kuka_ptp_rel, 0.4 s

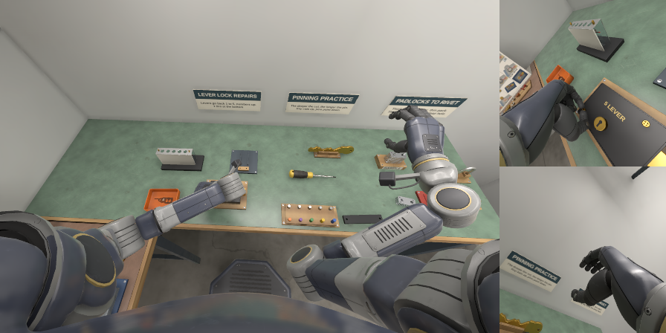R joints -37 17 89 123 50 -66 -53, 479 -358 354, 77 -4 -64, 64 -3 77, 50, tips 15 14 124, 21 79 126, 4 79 125, -12 80 122, -28 82 109. L joints 42 29 -100 89 0 -107 126, 388 171 34, 0 -1 -100, -30 -95 1, 0, tips 17 -36 107, 19 -56 109, 7 -43 74, -10 -40 66, -22 -39 59. Torso joints 772. Base. Head 3 58. Camera 102 3 739, 53 3 -85, 5 -100 0

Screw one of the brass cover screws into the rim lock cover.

R: PTP_REL {A1 -0.42, A2 -0.14, A3 0.33, A4 -0.09, A5 0.10, A6 0.24, A7 -0.09}
L: PTP_REL {A1 8.54, A2 5.95, A3 -14.37, A4 6.04, A5 -0.30, A6 9.28, A7 -7.90}
L: SET_thumb({thumb_x 0.3, thumb_y -2.0, thumb_z -2.8})
L: SET_index({index_x 0.8, index_y 6.7, index_z -1.8})
L: SET_middle({middle_x 0.0, middle_y 0.0, middle_z -3.1})
L: SET_ring({ring_x 0.2, ring_y 0.1, ring_z -2.1})
L: SET_little({little_x 0.0, little_y -1.1, little_z -2.6})
SET_torso({t1 0.8})
